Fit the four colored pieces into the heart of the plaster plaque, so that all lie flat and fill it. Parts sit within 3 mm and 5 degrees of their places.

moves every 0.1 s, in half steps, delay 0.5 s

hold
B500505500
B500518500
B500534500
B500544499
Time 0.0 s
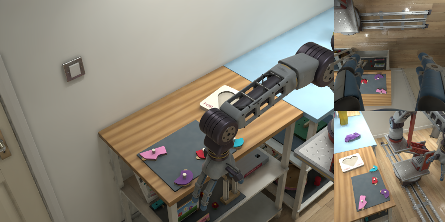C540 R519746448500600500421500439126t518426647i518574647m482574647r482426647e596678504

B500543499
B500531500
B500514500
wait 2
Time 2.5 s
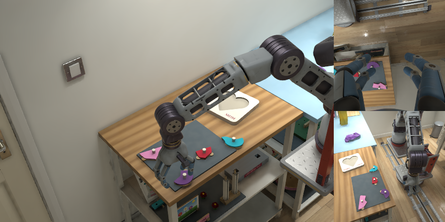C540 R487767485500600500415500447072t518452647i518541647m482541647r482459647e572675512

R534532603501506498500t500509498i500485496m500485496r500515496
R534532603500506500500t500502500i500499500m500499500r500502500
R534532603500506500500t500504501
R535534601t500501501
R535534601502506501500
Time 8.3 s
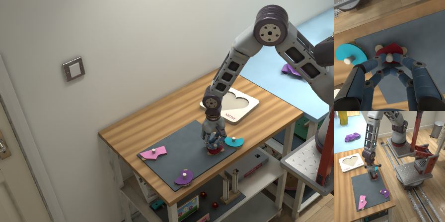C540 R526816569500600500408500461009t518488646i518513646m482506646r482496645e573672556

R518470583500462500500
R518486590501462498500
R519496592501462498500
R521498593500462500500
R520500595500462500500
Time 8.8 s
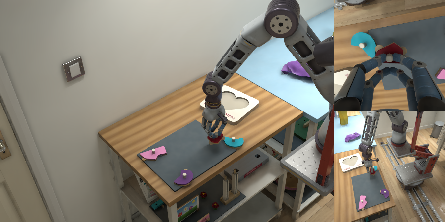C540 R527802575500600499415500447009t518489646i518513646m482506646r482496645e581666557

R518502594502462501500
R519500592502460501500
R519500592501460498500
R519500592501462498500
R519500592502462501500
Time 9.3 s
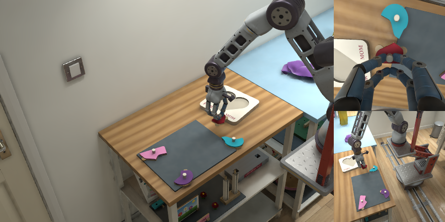C540 R532799599500600499438500421008t518489646i518513646m482506646r482496645e586665568

R521502593502462501500
R520506590500462500500
R517512579500468500500
R514518563500474500500
R509526545502484501500
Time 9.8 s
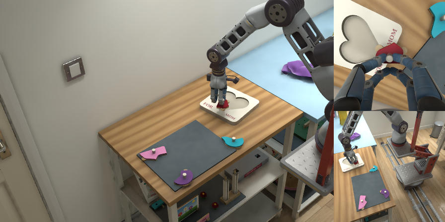C540 R537799624501600499470500405009t518489646i518513646m482506646r482496645e588669581

R505534529
R503530516
R501522504
R500510500
R500506500
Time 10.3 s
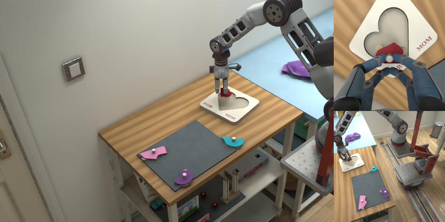C540 R542802644501600499499499400009t518489646i518513646m482506646r482496646e590676593

hold
hold
hold
hold
hold
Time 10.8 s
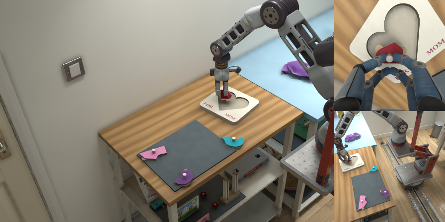C540 R542808647501600500500500400009t518489646i518513646m482506646r482496645e588680597

R494494494
R486494491502500501500
R484506491503500503500
R490522493
R495522496
R496514499
R498506499
R500504500
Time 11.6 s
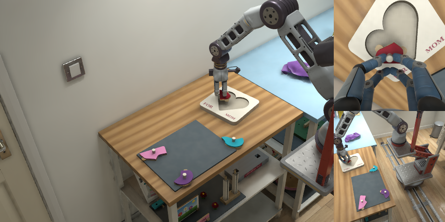C540 R540808646500600501500501400009t518489646i518513646m482506646r482496645e588680596

hold
hold
hold
hold
hold
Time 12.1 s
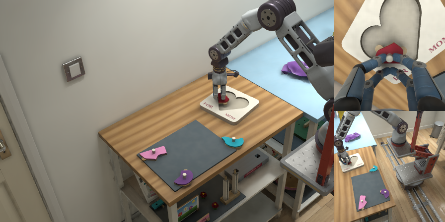C540 R539812645499600502500502400009t518489646i518513646m482506646r482496645e586682596

R500502500
R500504500501500503500
R500506500
R500506500
R499508502
R500508500
R500510500
R498510499
hold
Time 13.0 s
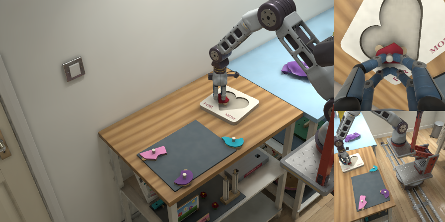C540 R539812645498600502500502400009t518489646i518513646m482506646r482496645e586682597

R500502500
R500502500
hold
hold
Rt500507498i500491497m500491496r500509496
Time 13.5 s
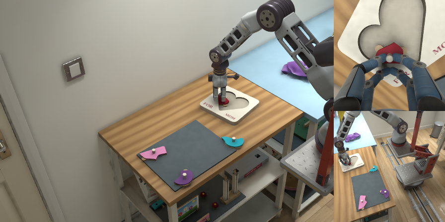C540 R539815645498600502500502400009t518489646i518513646m482506646r482496645e585684597

R500500500t500501500i500499500m500499500r500501500
Rt500499500i500501500m500501500r500499500
R500500500
Rt500499499i500501499m500500499r500499499
Rt500499500i500501500m500501500
Rt500495500i500505500m500505500r500495500
Rt500490500i500510500m500512500r500488500
Rt500489500i500513501m500512500r500486501
Rt500495500i500507501r500489501
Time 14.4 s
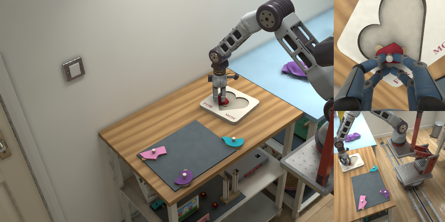C540 R539815645498600502500502400012t518486646i518515646m482508646r482494646e585684597

R500496500t500501500i500504501
R500484500
R499468497i500501500
R493446489i500499500
R482428477500498500500t500501500r500501500
R461434456i500495500
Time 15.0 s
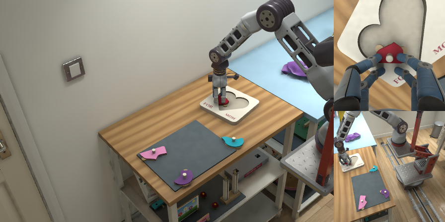C540 R539815646498600502500502400033t518476646i518525646m482520646r482481646e585684597

R440452439i500498500m500499500r500502500
R429474427t500505499i500492498m500492498r500508498
R425490424t500500501i500498500m500499500r500499500
R424500421498500499500t500499501m500501501
R424502421r500496501
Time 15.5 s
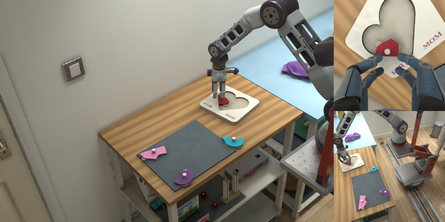C540 R537804643498600502500502400031t518478646i518526646m482521646r482479647e588677593

R424500423498500499500t500499500
R426500422m500501500
R424500421
R424500421
R424500423498500499500
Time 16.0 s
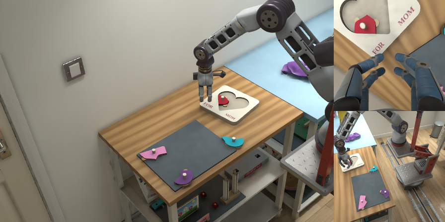C540 R519797624499600502501502400025t518480647i518521646m482519646r482481646e581675581

R425500424
R424502423
R424500421
R424500421
R426500422
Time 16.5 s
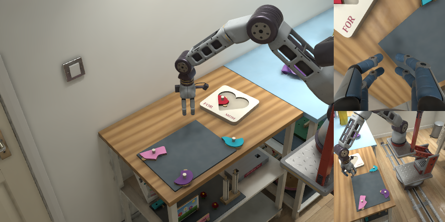C540 R499797604499600502501502400026t518479647i518521646m482521647r482479647e570680571

R425504424498500499500
R429506427
R436516436
R448524446
R463534463
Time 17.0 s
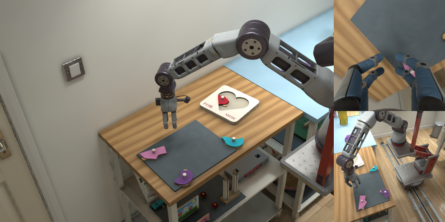C540 R479797583500600501501501400026t518479647i518521646m482521647r482479647e559689560

R479536479
R492532493
R497522497
R500512500
hold
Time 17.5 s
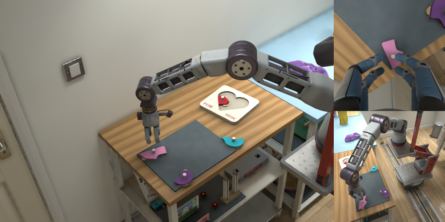C540 R462800565500600501500501400026t518479647i518521646m482521647r482479647e549704551

hold
R500500500
hold
hold
R495510503
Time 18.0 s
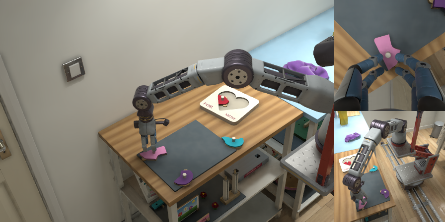C540 R459807562500600500501500400026t518479647i518521646m482521647r482479647e546709550

R490520505
R490532505
R496536501t500502500i500499500m500498500r500502500
R498532499t500505500i500495500m500495500r500505500
R500518500t500505500m500495500
R500508500t500505500i500495500m500495500r500505500
Rt500505500i500495500m500495500r500505500
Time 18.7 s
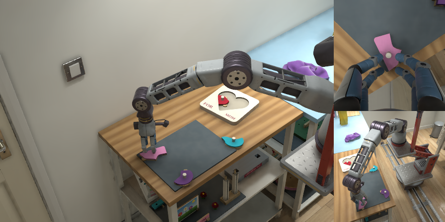C540 R458809563500600500501500400026t518479647i518521646m482521647r482479647e545712551

Rt500505500i500495500m500495500r500505500
R500500500t500501500i500499500m500495500r500505500
Rt500500499i500500499m500495500r500505500
Rm500495500r500505500
Rm500495500r500505500
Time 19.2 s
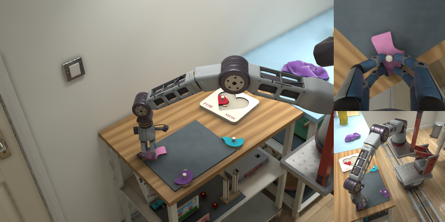C540 R457816563500600500501500400017t518484647i518517646m482517647r482483647e543716551

Rt500503499i500497499m500497499r500503499
Rt500508497i500489496m500491495r500509495
Rt500513495i500482493m500484491r500516491
Rt500514494i500480491m500482490r500517490
Ri500481492r500517491
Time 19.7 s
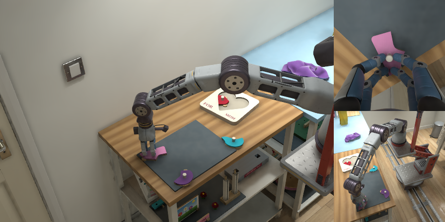C540 R457816563500600500501500400014t518485647i518516646m482509647r482491647e543716551

R500498500
R500484500
R500468500500502500500
R503456503500510500500
R510452507500522500500
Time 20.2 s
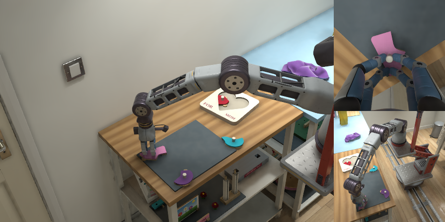C540 R457816563500600500501500400009t518488646i518513646m482505645r482495645e543716551

R529446522500546500500
R552448535500566500500
R568462549500576500500
R577480554500578500500
R581492557501580498500
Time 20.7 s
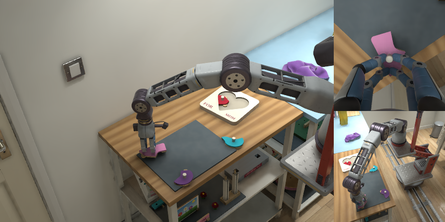C540 R457810563500600500498500400009t518488646i518513646m482505645r482495645e544713551

R582496558501580498500
R582500560500580500500
R582500560500580500500
R581498557501580498500
R581498557501580498500
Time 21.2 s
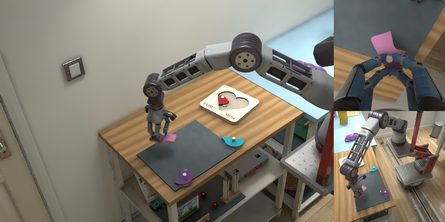C540 R471800573499600501444500417009t518488646i518513646m482505645r482495645e554694556

R581498557500580500500
R582500560500580500500
R582500560500580500500
R582500558500580500500
R581500557501580498500
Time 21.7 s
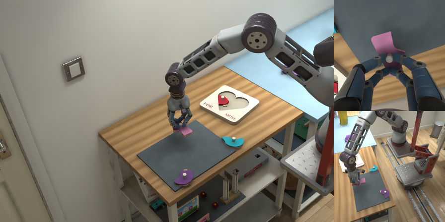C540 R493799588500600501403500477009t518488646i518513646m482505645r482495645e566682563

R581500557501580498500
R581500557500580500500
R582498560500580500500
R582500560501580498500
R581500557501578498500
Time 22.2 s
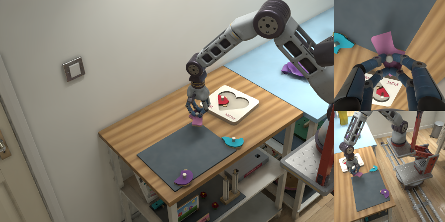C540 R515799604500600501413499549009t518488646i518513646m482505645r482495645e577673571

R577506554500576500500
R570514550500570500500
R553518538503556499500
R535522524503538499500
R522530515500518500500
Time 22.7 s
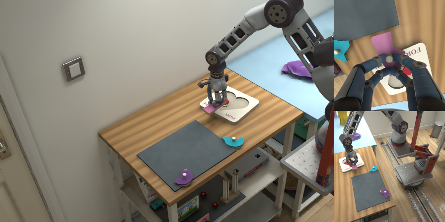C540 R536799619500600500468500595009t518488646i518513646m482505645r482495645e588669579

R515538511500506500500
R508534507
R501522503
R500512500
hold
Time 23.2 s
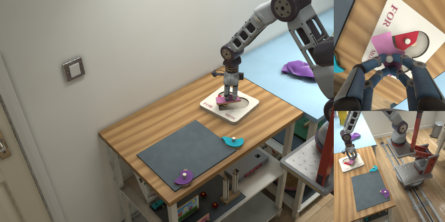C540 R552802630501600501522499598009t518488646i518513646m482505645r482495645e595668586

hold
R500500500
hold
hold
hold
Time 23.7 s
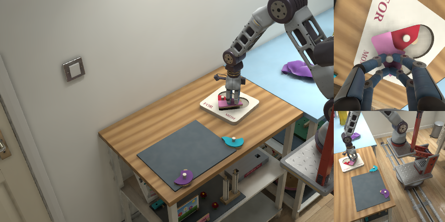C540 R554810632501600500527499596009t518488646i518513646m482505645r482495645e593672590

R500502500
R503506497497500501500
R503508497
R503508499497500501500
R500510500
R500510500
R501510498
R501508498
R498508499
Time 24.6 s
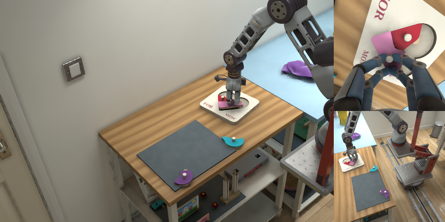C540 R555811632500600500526500596009t518488646i518513646m482505645r482495645e593673591

R498508499500502500500
R498508499
R500504500
hold
hold
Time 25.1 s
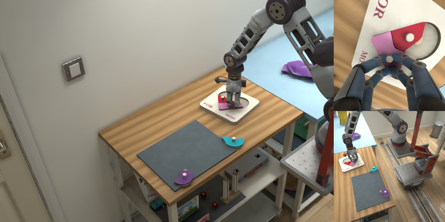C540 R555814631500600499526501596009t518488646i518513646m482505645r482495645e592674592

R500500500t500506498i500491497m500491496r500509496
R500498500t499500500i500499500m500499500r500501500
Rt500499500i500501500m500501500r500499500
hold
Rt500500499i500501499m500501499r500500499
Rt500499500r500499500
Rt500495500i500505500m500505500r500495500
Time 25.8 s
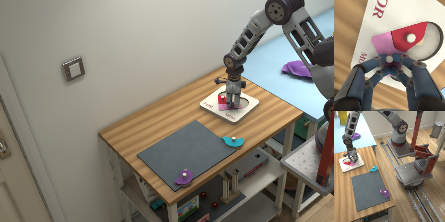C540 R555815631500600499527501596009t518488646i518513646m482506645r482494645e592675593

Rt500490500i500510501m500512501r500487501
Rt500492500m500512501r500487501
Rt500497501i500504501m500509501
R500496500
R500484500t500501500m500502500r500498500
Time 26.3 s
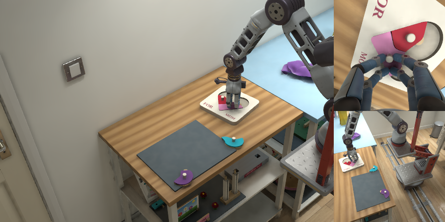C540 R555815631500600499527501596014t518486646i518516645m482508645r482492645e592675593

R499466497
R492442487500504500500i500499500m500501500
R484426470500506500500t500501500i500498500r500501500
R470436442500508500500i500498500
R456458419500510500500i500498500
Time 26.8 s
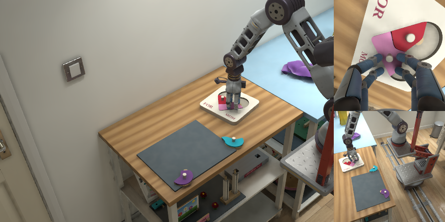C540 R555814631500600499527501596030t518478647i518524647m482521646r482479647e592675593

R448480406499512497500
R449492402498512499500
R447500401500510500500
R447498401500510500500
R446500399500512500500
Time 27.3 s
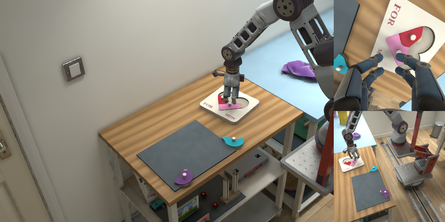C540 R550800622500600499532501595027t518479647i518522647m482521646r482479646e596666583

R448500400500512500500
R448500400498510499500
R447502401497510501500
R447500401499512502500
R447500401500512500500
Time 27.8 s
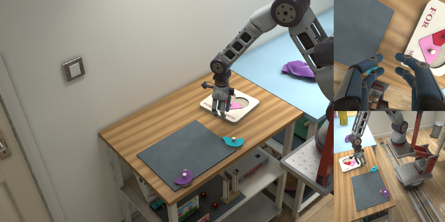C540 R536798596500600500541500591026t518479647i518521647m482521646r482479646e590663569

R445500401500510500500
R447502401498510499500
R448500400497512501500
R447500401499512502500
R447500401500510500500
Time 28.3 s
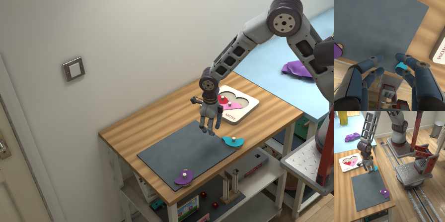C540 R522798570500600500551500586026t518479647i518521647m482521646r482479646e583664555

R449504404500510500500
R454514414500510500500
R462522429499508502500
R473534452497506501500
R484538470
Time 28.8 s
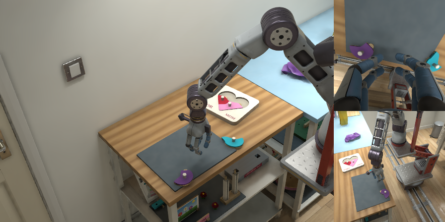C540 R508798543500600500559500581026t518479647i518521647m482521646r482479646e576668542

R493534487500502500500
R497522495
R500512500
hold
hold
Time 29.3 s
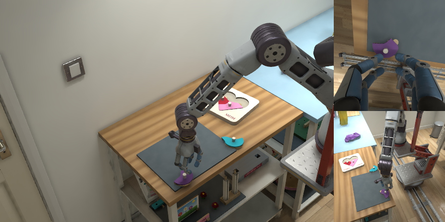C540 R498803525500600500565500576026t518479647i518521647m482521646r482479646e568675531

hold
R500502500
hold
R500500500
hold
hold
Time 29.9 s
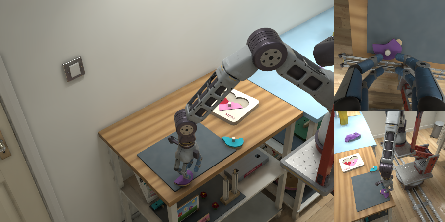C540 R498808524500600500565500576026t518479647i518521647m482521646r482479646e565679530

hold
R496510499
R494522498
R494530498
R498532499t500502500i500498500m500499500r500501500
R500528500t500505500i500495500m500495500r500505500
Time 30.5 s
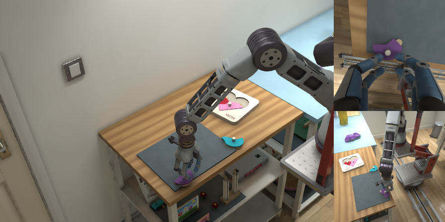C540 R498808524500600500565500576026t518479647i518521647m482521646r482479646e565679530

R500518500t500505500i500495500
R500508500t500505500i500495500m500495500r500505500
Rt500505500i500495500m500495500r500505500
R500500500t500505500i500495500m500495500r500505500
Rt501500500i500499500m500495500r500505500
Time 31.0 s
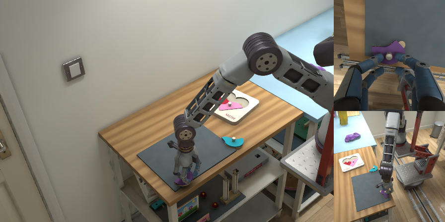C540 R497814523500600500565500576024t518480647i518520647m482521646r482480646e561682529

Rt500499499m500495500r500505500
Rm500495500r500505500
Rm500495500r500505500
Rm500495500r500505500
Rt500502499i500495498m500497498r500503498
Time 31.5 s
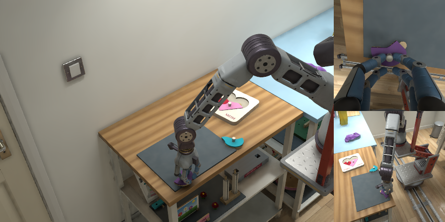C540 R497816523500600500565500576013t518486647i518515648m482513647r482488647e560684529

Rt500507497i500487495m500491495r500509495
Rt500508497i500487495m500490495r500510495
hold
R500498500r500510496
R500484500t500508497m500490495r500510495
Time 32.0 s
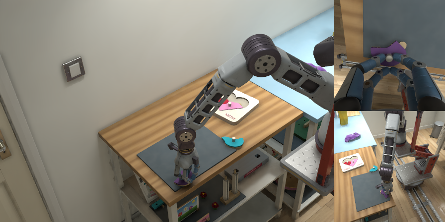C540 R497816523500600500565500576014t518485646i518515647m482507647r482493647e560684529

R501466503i500488495
R507446511500494500500t500509497m500489495r500511495
R516432524498488499500
R530438550498480499500i500487495
R544454573500476500500m500488494r500512494
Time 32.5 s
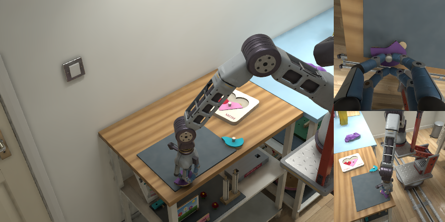C540 R497815523500600500565500576011t518486646i518513646m482506646r482495646e560684529

R554476588502474501500t500510496i500486494
R556490593500472500500
R558500596501472498500m500487494r500513494
R558500594501474498500i500485494
R557500592502474501500r500514493
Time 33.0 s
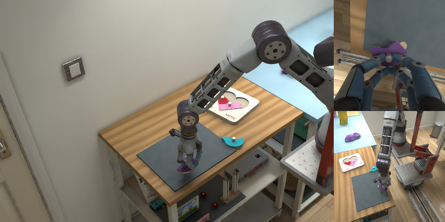C540 R501801531500600499557501582011t518486646i518513646m482506646r482495646e568674533

R556500593502474501500t500511495m500486493
R558498594500474500500i500484493
R558500594501474498500t500512495i500483493m500485492r500515492
R558500594503472499500m500484492r500516492
R556500593502472501500t500513495i500482492r500517491
